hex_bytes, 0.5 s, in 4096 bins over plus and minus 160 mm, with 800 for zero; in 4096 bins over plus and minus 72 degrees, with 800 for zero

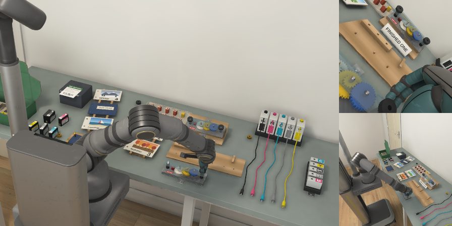R 207 1110 1250, -1 100 0, 32 1 95, 16, tips 10 23 104, 19 52 105, 6 51 105. Base. Camera 1166, 4 56 83, 100 -7 0

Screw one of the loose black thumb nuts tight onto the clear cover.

8097F88107FC7FECCBFC68008008008008008007FD7F47FA800800800
